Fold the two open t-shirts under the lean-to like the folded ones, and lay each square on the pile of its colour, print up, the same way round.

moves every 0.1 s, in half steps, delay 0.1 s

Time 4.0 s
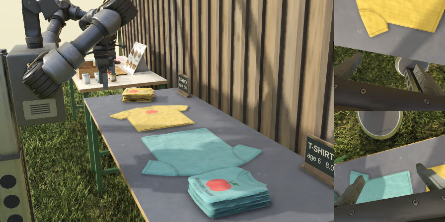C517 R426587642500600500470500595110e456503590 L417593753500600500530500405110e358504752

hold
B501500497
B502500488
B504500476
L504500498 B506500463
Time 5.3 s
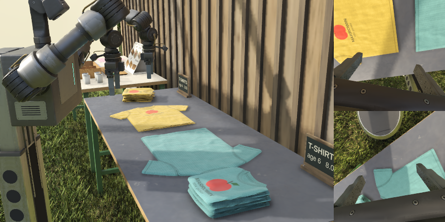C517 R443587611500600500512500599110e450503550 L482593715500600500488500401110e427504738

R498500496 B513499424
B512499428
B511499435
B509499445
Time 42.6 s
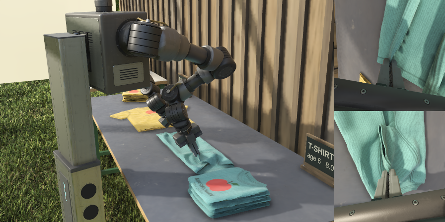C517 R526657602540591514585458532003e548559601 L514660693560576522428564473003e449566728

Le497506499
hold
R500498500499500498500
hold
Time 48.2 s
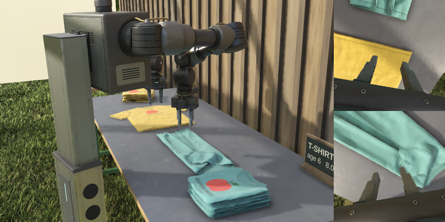C517 R515630628500600500592499462042e560533601 L479628711500600500407500464050e433534741

R498498505500498500500 L527500491500506500500 B500500519
R497498503 L529500488499506498500 B500500520
R497500503 L531500487499506498500 B500500522
R497500503 L533500486500508500500 B500500523
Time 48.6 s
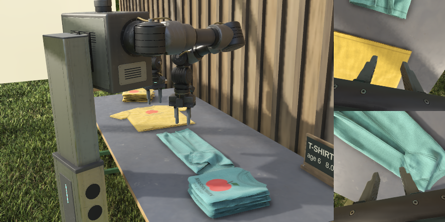C517 R512630634500600500595499468042e559533609 L477628711500600499407500462050e430534739

R497500503500498500500 L535500485500508500500 B500500523
L539498484500510500500 B500500523
L541500483500510500500 B500500524
R500500500 L541500485502510499500 B500500525
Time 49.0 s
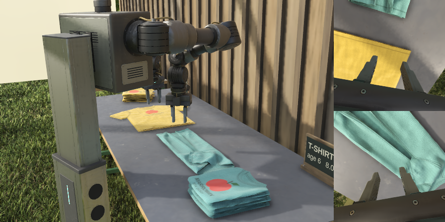C517 R508630639500600500597499475042e557533616 L477628712500600499407500462050e428534737

R498500501 L541500483502508499500e541496485 B500500526
L541498483500508500500e541494485 B500500526
R498500501 L542498482500510500500e543498484 B500500525
L543500484500510500500e543500484 B500500525
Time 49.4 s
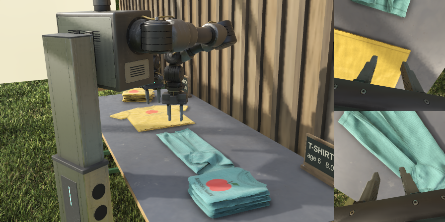C517 R503630645500600499599499483042e554533628 L476628712500600500408500461050e426534733

R502498499 L545500483500510500500e545498483 B500500524
L545500483500510500500 B500500525
L542500482500510500500 B500500523
L541498483500510500500 B500500523
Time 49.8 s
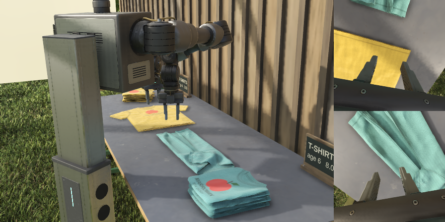C517 R500630650500600500600499490042e551533637 L476628712500600500408500461050e424534729

R501500497 L539500484500510500500 B500500522
L539498485500510500500 B500500521
R503500497 L539498484500508500500 B500500519
R503500497500502500500 L537500484502508499500 B500500518
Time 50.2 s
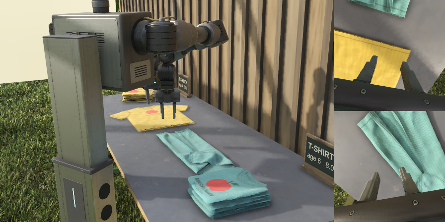C517 R496630654501600500600499495042e549533642 L477628712500600499407499462050e424534726

R503500497 L533500486502508499500 B500500517
R503500497 L531500487499508498500 B500500516
L530500489499506498500 B500500514
R503500497500502500500 L526500489500506500500 B500500512
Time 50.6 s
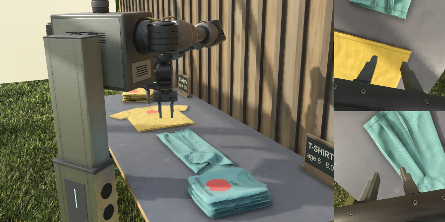C517 R494630656501600500600499499042e546533648 L478628711500600499407500463050e424534723

R505500496 L524500490500506500500 B500500510
R507500495500502500500 L522500491500506500500 B500500508
R505500496 L520500491 B500500506
R505500496500502500500 L515500494500504500500 B500500504
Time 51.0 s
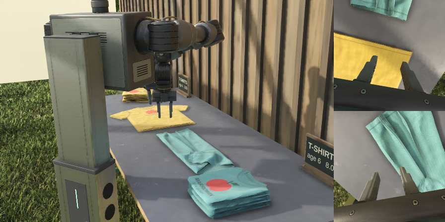C517 R493630657501600500600499501042e545534651 L479628711500600499407500464050e425535720

R505500496 L511500495
R503500497500502500500 L509500496500502500500
R503500497 L507498497
R503500497500502500500
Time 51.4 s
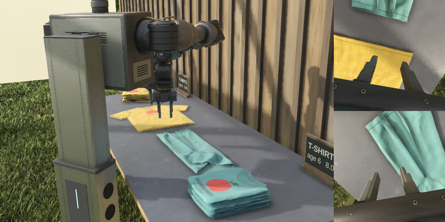C517 R493630657501600500600499500042e546534651 L481628710500600499406500465050e426535719

L502500499
hold
hold
hold
R520504517498512501500 L500506489499484498500
